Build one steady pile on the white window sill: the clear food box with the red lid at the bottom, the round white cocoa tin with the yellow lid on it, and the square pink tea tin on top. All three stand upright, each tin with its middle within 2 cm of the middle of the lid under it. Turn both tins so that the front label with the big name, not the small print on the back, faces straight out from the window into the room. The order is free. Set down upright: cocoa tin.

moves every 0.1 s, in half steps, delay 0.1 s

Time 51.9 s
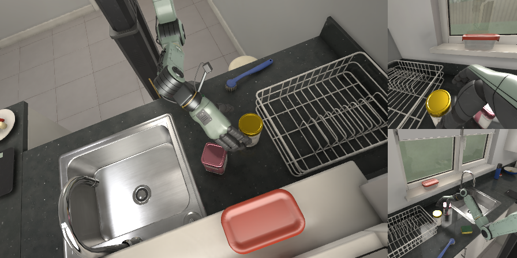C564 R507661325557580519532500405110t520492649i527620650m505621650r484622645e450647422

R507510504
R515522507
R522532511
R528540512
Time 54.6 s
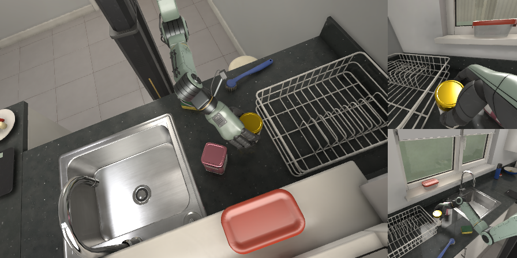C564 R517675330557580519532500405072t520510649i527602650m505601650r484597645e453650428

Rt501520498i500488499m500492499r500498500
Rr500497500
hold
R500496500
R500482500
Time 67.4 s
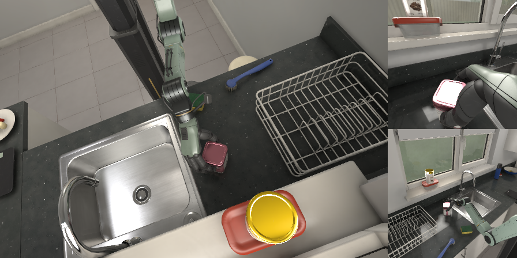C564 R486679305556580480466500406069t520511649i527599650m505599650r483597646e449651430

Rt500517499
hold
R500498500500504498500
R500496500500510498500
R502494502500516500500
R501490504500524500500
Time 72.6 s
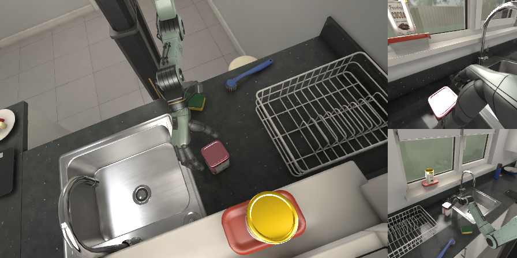C564 R480669308560575472458500409103t519495648i527617650m505617650r484618646e448653435

R495502487499466496500
R495502487499466496500
R495502487499466496500
R495500487499466496500
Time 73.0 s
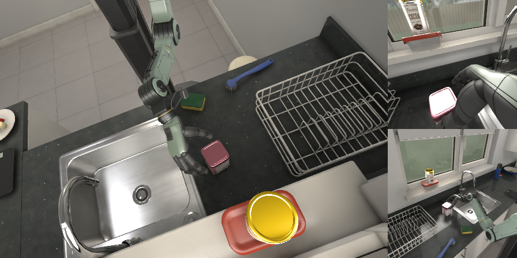C564 R479669305568573489484501401103t519495648i527617650m505617650r484618646e444650426

R495502487499468496500
R497502487501468496500
R496502489501468496500
R498502489500470498500
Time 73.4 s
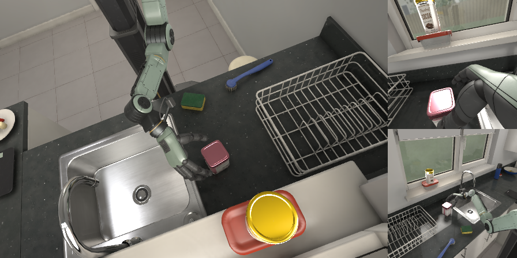C564 R479670303571570507510500400103t519495648i527617650m505617650r484618646e439643414

R498506489500470498500
R500504490501472496500
R502504490503474496500
R504506493502476498500
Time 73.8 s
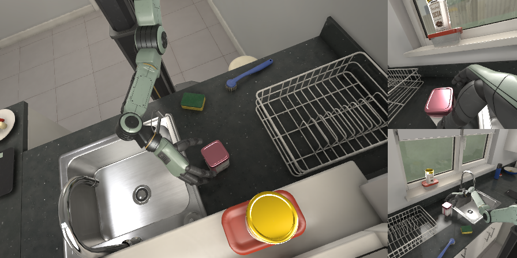C564 R478671302569568524533500406103t519495648i527617650m505617650r484618646e436633401

R505508497500482500500
R506510501500488500500
R505506503500494500500
hold
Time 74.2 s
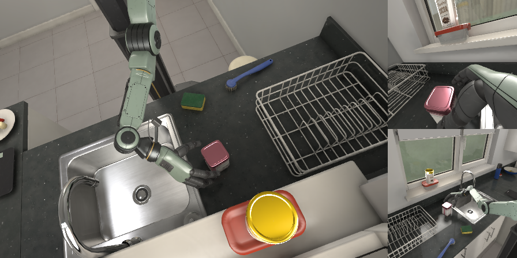C564 R479673301565567535547500412103t519495648i527617650m505617650r484618646e435621390

hold
hold
R507506506500496500500
R516514512500494500500
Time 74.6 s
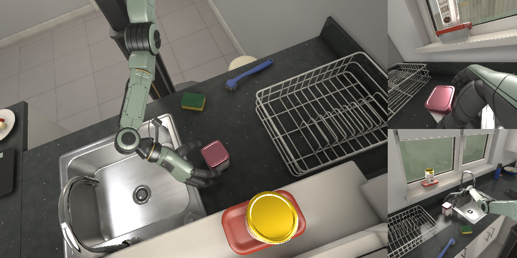C564 R480673301565567535547500412103t519495648i527617650m505617650r484618646e435622390

R524522513500494500500
R525526516
R521520515
R514516511
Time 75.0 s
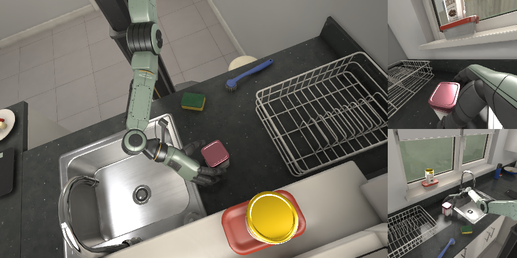C564 R485678305564567538551500414103t519495648i527617650m505617650r484618646e437623391

R507508504
R502502500
hold
Rt500503500i500498500m500498500
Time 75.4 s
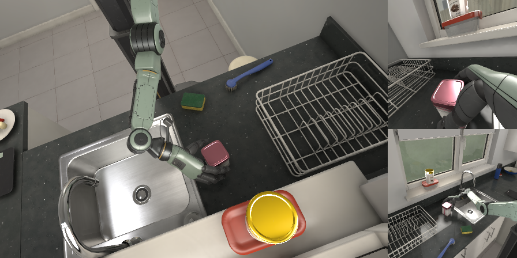C564 R486679305564567538551500414103t519495648i527617650m505617650r484618646e438624392

Ri500499500m500499500r500497500
Rt500508501i500496501m500498500
Rt500501500i500499500m500499500r500499500
Rt500505501i500497500m500498500r500497500
Rt500499500i500501500r500500499
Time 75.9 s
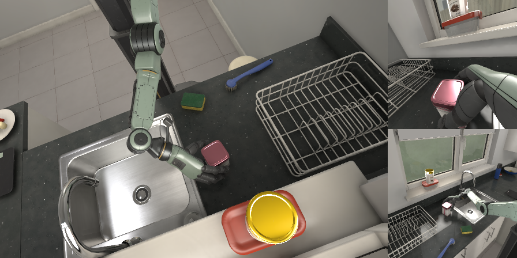C564 R486679305564567538551500414094t519501649i527613650m505615650r484614646e438624392

Rt500503500i500498500m500495500r500497500
Rt500505499i500495500m500493500r500494500
Rt500509499i500491499m500490500r500491500
Rt500510500i500490500m500489500r500489500
Rt500510500i500489500m500489500r500489500
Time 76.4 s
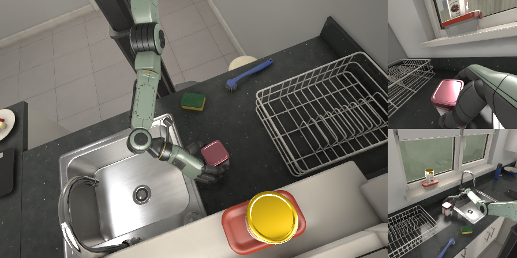C564 R486679305564567538551500414082t520506649i527608650m506608650r484608646e438624392

Rt500511500i500489500m500489500r500489500
Rt500499500i500499500m499500500r500495500
Rt500506500i500499500m500500499r500499500
Rt500515499i500496500m500499499r500499500
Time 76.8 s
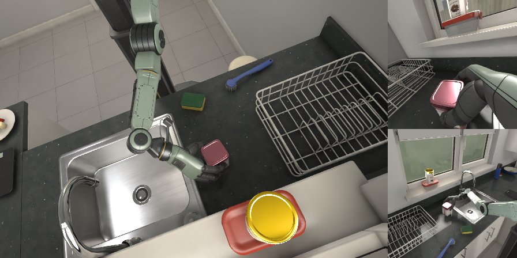C564 R486679305564567538551500414070t520510649i527600650m505599650r484597646e438624392

Rt501519499i500493500m500496500
Rt501516499m500496500
Rt501517498i500490499m500493499
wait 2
Rt500517499
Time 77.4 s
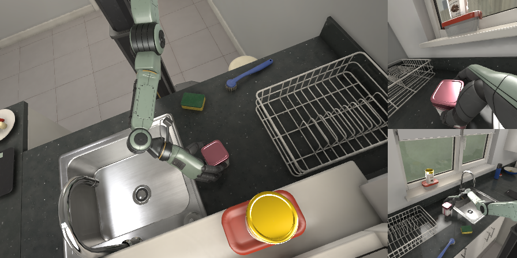C564 R486679305564567537551500414068t520513648i527600650m505600650r484599646e438624392

R500496500
R500480500
R500460500
R500440500500504500500
R502424498500508498500
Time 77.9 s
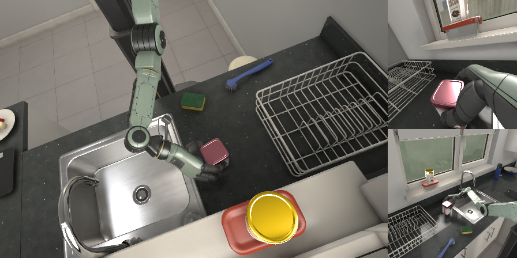C564 R486672305564567537549500413069t519512649i527600650m505600650r484599646e438627394

R505416495500514498500
R508416489500522500500
R511416488500526500500
R513408486500530498500
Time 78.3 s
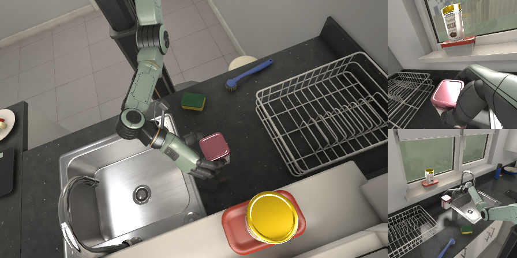C564 R488655303568568528537500407069t519512649i527600650m505600650r484599646e439631398

R513400486500534498500
R515396485500536500500
R515398485500536500500
R515398485500536498500
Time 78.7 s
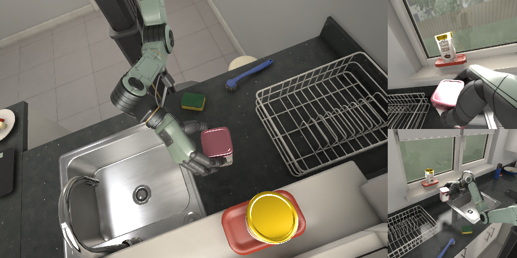C564 R491633299573568508511500401069t519512649i527600650m505600650r484599646e443634402

R515398485500536498500
R517398485500536500500
R518396483498536500500
R518396483498536500500
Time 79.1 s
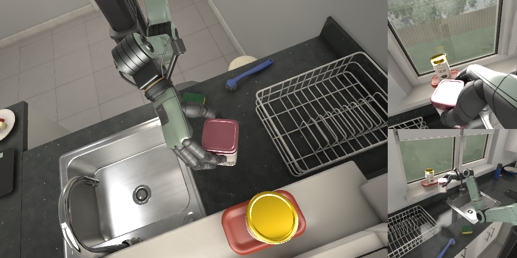C564 R494611294573567487483500402069t519512649i527600650m505600650r484599646e449631399

R518400483500536500500
R518406481500536500500
R519412477500536500500
R522422472500536500500
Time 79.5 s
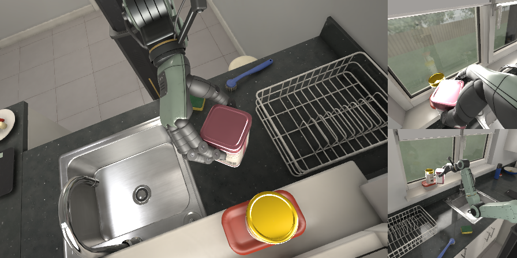C564 R498589289567567467456500410069t519512649i527600650m505600650r484599646e458622391

R526434465500536500500
R527448459500536500500
R528458453500536502500
R529468447500536502500
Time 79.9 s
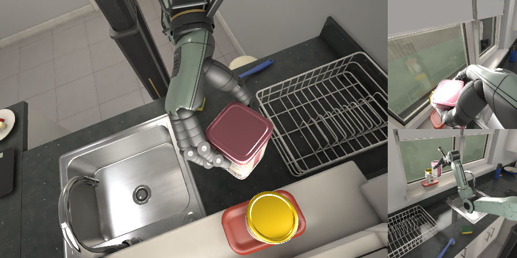C564 R503576280555567450432501426069t519512649i527600650m505600650r484599646e471609385

R530476445500536500500
R527486448500532500500
R527494450500530502500
R522498454500526502500
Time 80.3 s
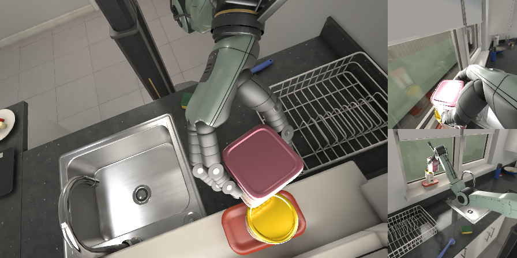C564 R508571267540567438416501446069t519512649i527600650m505600650r484599646e482594381

R520500461500520500500
R518504465500518500500
R515504466500518502500
R512504472500514502500
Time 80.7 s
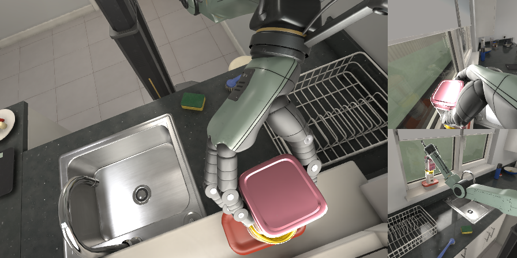C564 R513571258529567432408500461069t519512649i527600650m505600650r484599646e489579379

R508504483500508500500
R503504495500504500500
R500500500
hold
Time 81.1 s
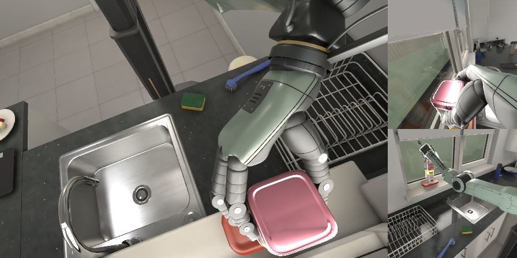C564 R514572254525567430406500467069t519512649i527600650m505600650r484599646e491569379

hold
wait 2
R500502502498500500500
R499508504496500499500
R499512506494500499500t502518499i499491500m501494500r500498499
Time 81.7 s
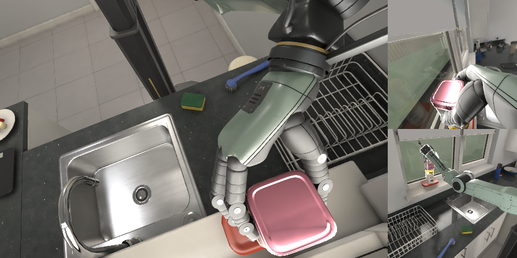C564 R514572254525566429406500467069t519512649i527600650m505600650r484599646e491569379

R499510506494500499500
R501508506496500499500
R499508504
R500508502
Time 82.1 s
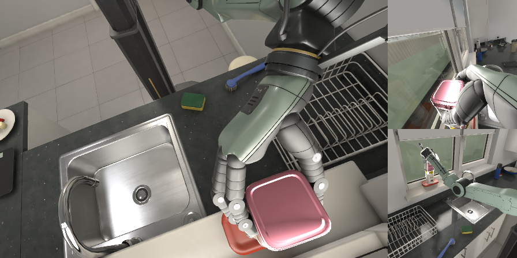C564 R514575255525564427406499467068t520513649i526601650m506601650r484599645e491576380

R500506502
R500506502
hold
R500506500500500500500t499517498
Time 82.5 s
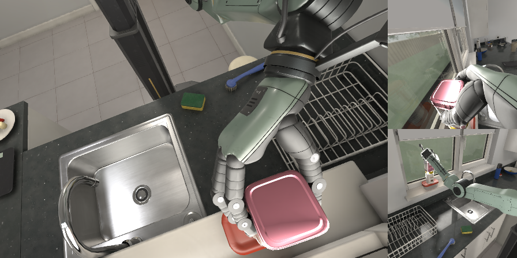C564 R514576255525563427406499467068t521513649i527601650m506601650r484599645e491577380

R500498500
hold
hold
hold
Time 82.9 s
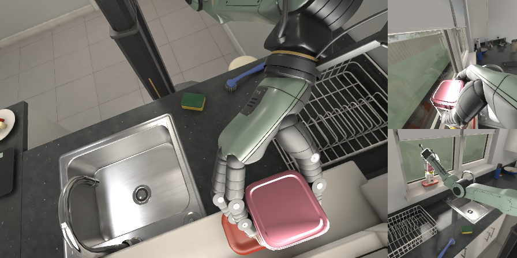C564 R514576255525563427406499467068t520513649i526601650m506601650r484599645e491577380

hold
R500500500
Rt500508500i500495500m500497500r500499500
Rt500501500i500500501m500499500r500500501
Rt500499500i500501500m500501500r500501500
hold
Rt500499500i500501500m500501500r500501499
Ri500501500m500502500r500502500
Rt500495500i500505500m500505500r500506500
Rt500491500i500508500m500508500r500510500
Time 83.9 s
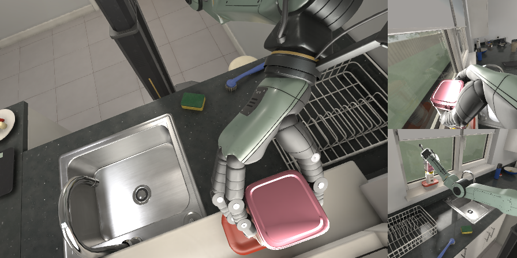C564 R514576255525563427406499467074t520510649i526603650m506603650r484601645e491577380

Rt500489500i500511500m500510500r500512500
Ri501507500r500509500
hold
hold
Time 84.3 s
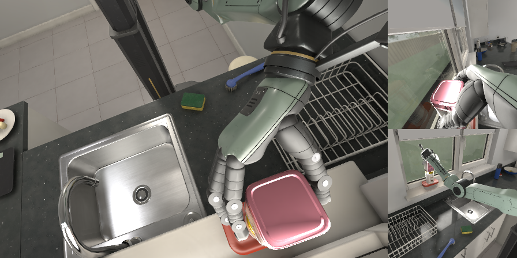C564 R514576255525563427406499467095t520499649i527614650m506613650r484613645e491577380

R498494508t500497500i500502500m500503500r500503500
R494484519
R489472532t500496500i500503500m500504500r500504500
R485462544t500495500i500505499m500505499r500505500
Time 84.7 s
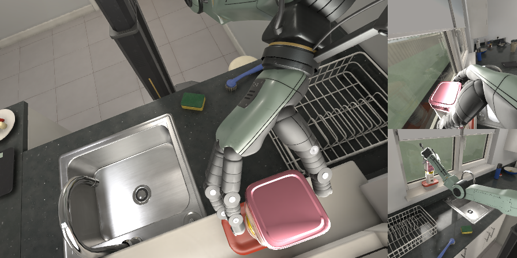C564 R513573258525563427406499466101t520496649i527616650m506616650r484616645e491579380

R480460555t500497500
R476466566t500495500i500505500m500506500r500506500
R474474576t500498500m500503500r500503500
R471486582t500496499i500503500m500503500r500503500
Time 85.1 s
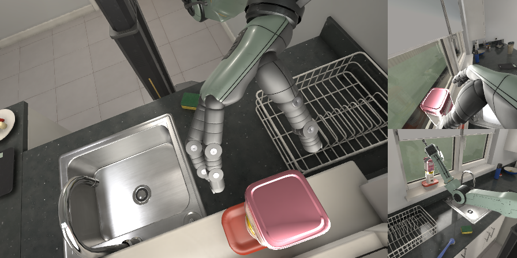C564 R508565271526563427406499466113t520490648i527622650m506622650r483623645e491587383

R468496585t500499500i500501500
R467498589t500498499i500501499m500502500r500502500
R469498590i500501500
R471498582
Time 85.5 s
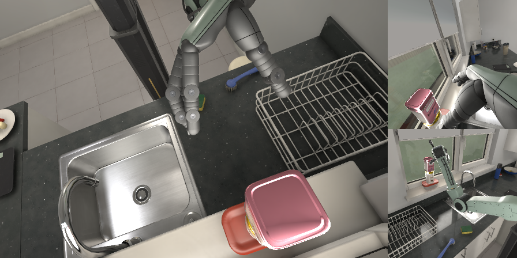C564 R501564291526563427406499466115t520487648i527623649m506625650r483625645e490600388

R475498568r500501500
R482498547
R490500529
hold
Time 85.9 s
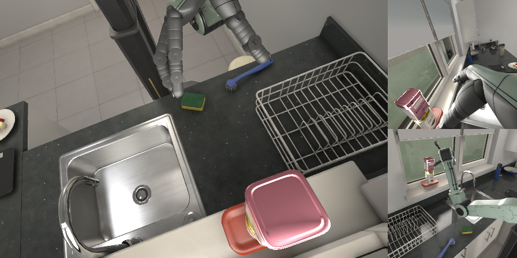C564 R496563305526563427406499466115t520487647i528625649m505625650r483626645e490608393

R500500502
hold
hold
hold
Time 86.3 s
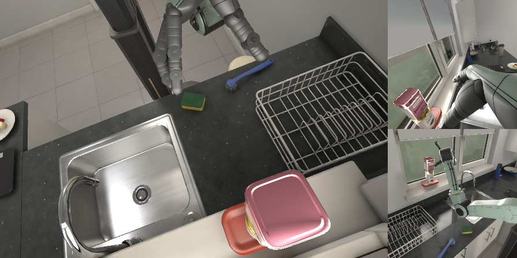C564 R496563305525563427406499466115t520487647i528625649m505625650r483626645e490608393

hold
hold
hold
hold
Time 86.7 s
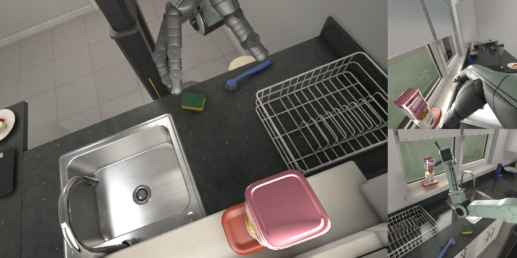C564 R496563305525563427406499467115t520487647i528625649m505625650r483626645e490607393

hold
hold
hold
hold
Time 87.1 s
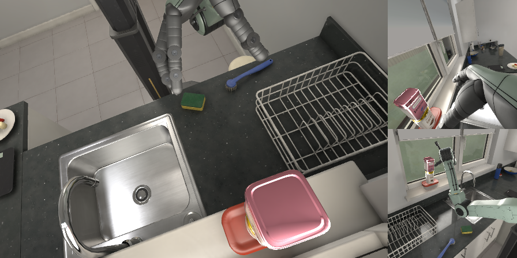C564 R496563305525563427406499467115t520487647i528625649m505625650r483626645e490607393

done
